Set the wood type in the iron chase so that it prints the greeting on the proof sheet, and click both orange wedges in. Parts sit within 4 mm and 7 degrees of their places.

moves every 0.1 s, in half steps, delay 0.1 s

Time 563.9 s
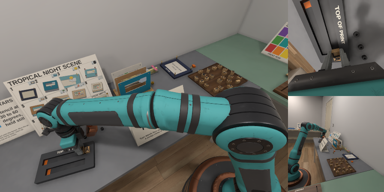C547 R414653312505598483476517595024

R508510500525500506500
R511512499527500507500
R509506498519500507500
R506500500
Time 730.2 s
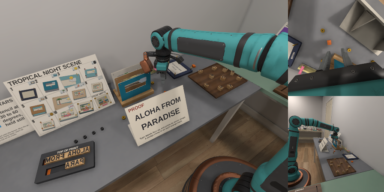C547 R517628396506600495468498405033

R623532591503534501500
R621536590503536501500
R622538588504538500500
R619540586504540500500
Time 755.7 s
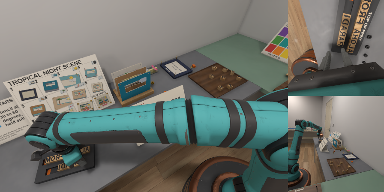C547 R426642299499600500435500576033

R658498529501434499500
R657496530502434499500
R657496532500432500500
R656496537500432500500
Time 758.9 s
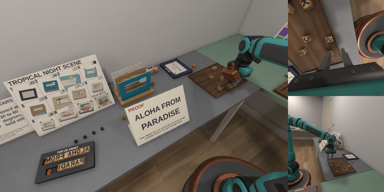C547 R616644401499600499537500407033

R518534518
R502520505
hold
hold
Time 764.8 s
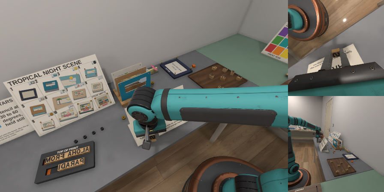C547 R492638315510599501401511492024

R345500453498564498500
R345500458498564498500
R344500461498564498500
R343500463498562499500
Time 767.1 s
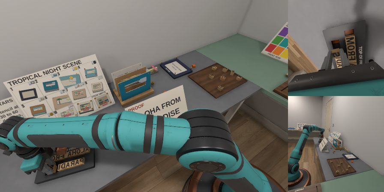C547 R389652294505598483476518595024

hold
hold
hold
R504500499
R504506501
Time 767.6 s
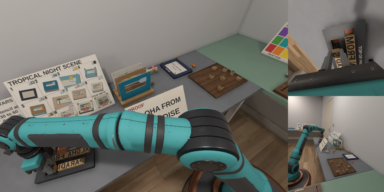C547 R390652294505598483476518595024

R505506503
R502504507502500500500
R505502505510500502500
R506504501517500504500
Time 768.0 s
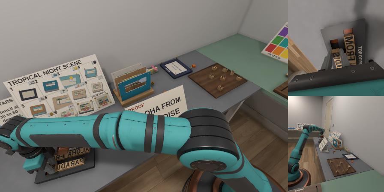C547 R390653295504599483476517595024

R509508498525500506500
R509510496527500509500
R507506496519500507500
R505500497
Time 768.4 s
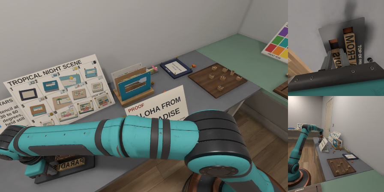C547 R391655294501600498475502597024

R504496499502500500500
hold
hold
R502496499500500500510
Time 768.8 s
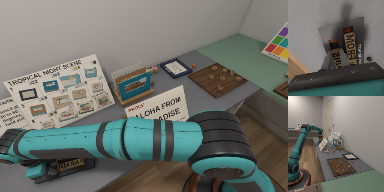C547 R391655294500600500475500597024

R502496499500500500509
hold
hold
R504492501
R509462506
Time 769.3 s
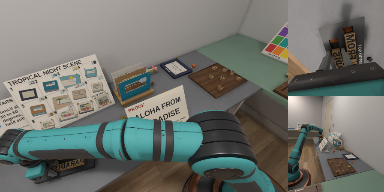C547 R391655294500600500475500597033

R518428517500502500500
R541406541500504500500
R567406569500508500500
R592418595500510500500
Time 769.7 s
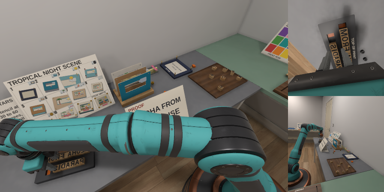C547 R395644299500600500477500597033

R608428611500512500500
R614448616500512500500
R616462618500512500500
R616478618500512500500
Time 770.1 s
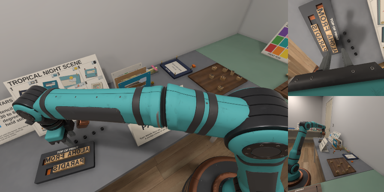C547 R414632318499600500484500599033

R617488617500512498500
R620496615502512498500
R620498613502512498500
R622498610502512500500
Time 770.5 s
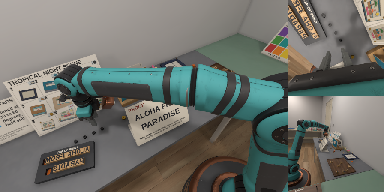C547 R434631339500600499491501600033

R622496610500512500500
R624498608500512500500
R624498605502512498500
R626498601502512498500
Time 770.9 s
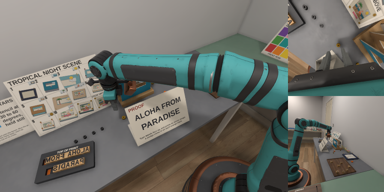C547 R455631358499600499498501600033

R628498599502512498500
R631498596502512500500
R633498594502512500500
R633496591502512500500
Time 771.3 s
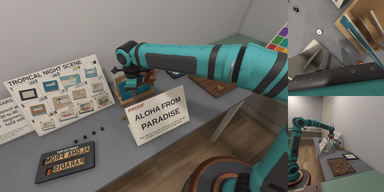C547 R478631376499600500506501600033

R634498587500512498500
R636498584500512498500
R639498582502512498500
R641498579502512498500
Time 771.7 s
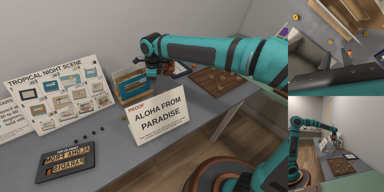C547 R502631391499600499513501599033

R642498575502512498500
R643498572502512498500
R645498569502512500500
R648498566502512500500
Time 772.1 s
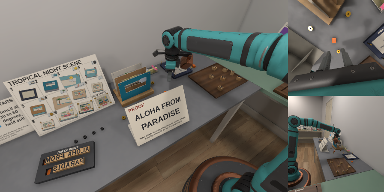C547 R527631404500600499520501598033

R649498562500512500500
R650498559501512498500
R651498558501512498500
R654498554501512498500
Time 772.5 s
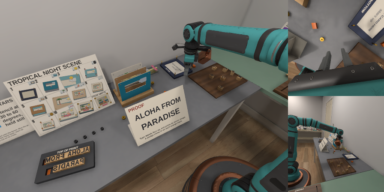C547 R553631415499600500527501596033

R656500554499512498500
R657500551499512498500
R658500548501512497500
R659498545501512497500
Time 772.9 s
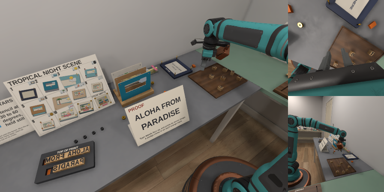C547 R580631425499600499534501594033

R658498544501512497500
R658508544501512497500
R660524543501512497500
R660546540501512497500
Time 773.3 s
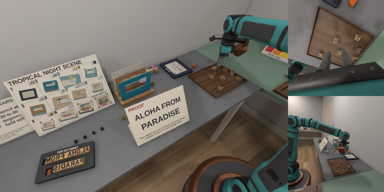C547 R608632433499600500541501591033

R656564540501512497500
R632576533501510497500
R600578525501508497500
R559564514
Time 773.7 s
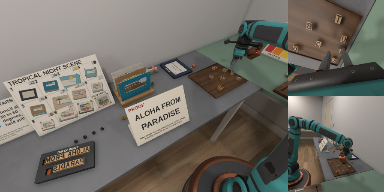C547 R634643439499600500547501588033

R529546507
R507522501
hold
R499500498500500500500
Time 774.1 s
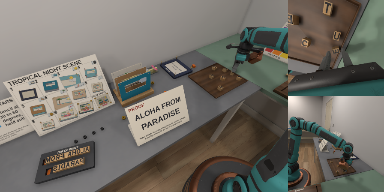C547 R640651441500600500549500587033

hold
hold
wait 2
R496496497
hold
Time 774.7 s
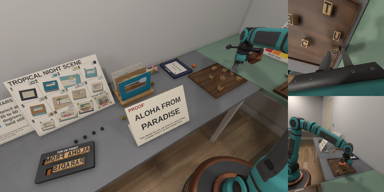C547 R640651441500600500549500587033

hold
hold
hold
R501510497500502500500
R501522497
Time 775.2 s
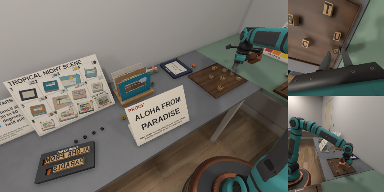C547 R639651441500600500549500587033

R501530497
R499524498
hold
R498504497
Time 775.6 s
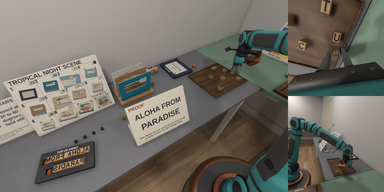C547 R639656441500600500549500587033

hold
R501498497500500500467
R501496497
hold
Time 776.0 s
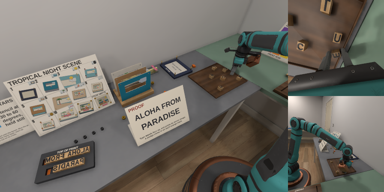C547 R639657441500600500549500587027

hold
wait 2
R490488494500498500500
R478478489500496500500
R462466482501492502500
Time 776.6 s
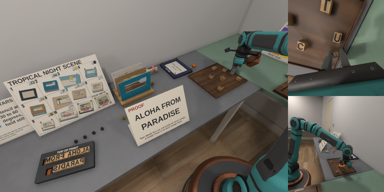C547 R639657440500600499549501587024

R451462477501490502500
R437460472501488502500
R424462467499486503500
R410468458499484503500
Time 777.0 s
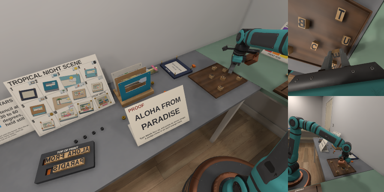C547 R631651437499600500544501590024

R396472452499482503500
R382478445499482503500
R373480442499482503500
R364486438497482503500
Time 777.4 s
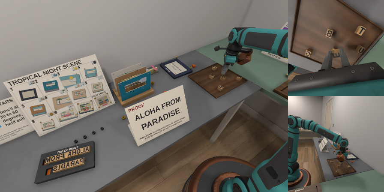C547 R614646430499600499535501594024

R359488435497480503500
R355492433497478503500
R352492432499478502500
R351492431499478502500
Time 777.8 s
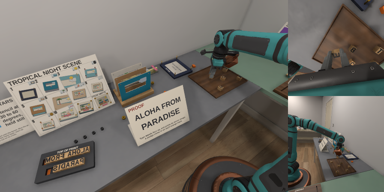C547 R589644419498600497523503597024

R351492431496478503500
R352492430496478503500
R353494432496478501500
R354494431498478500500
